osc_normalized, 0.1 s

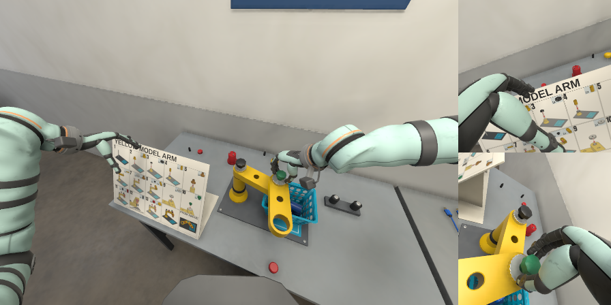R 400 -148 261, -1 -1 -100, 85 52 -1, 31, tips 12 17 104, 20 61 105, 6 61 105. L 418 308 310, -3 -42 -91, -100 9 0, 81, tips 13 10 103, 18 -89 104, 3 -90 105. Base. Head 2 40. Camera 114 2 631, 72 2 -70, 3 -100 0

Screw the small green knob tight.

[-0.003, -0.006, -0.001, 0.003, 0.001, 0.254, 0.21, 0.000, 0.000, 0.000, 0.000, 0.000, 0.000, 0.000, 0.000, 0.000, 0.001, 0.003, -0.001, 0.000, 0.000, 0.000, -1.00, 0.000, 0.000, 0.000, 0.000, 0.000, 0.000, 0.000, 0.000, 0.000, 0.000, 0.000, 0.000, 0.000, 0.000]
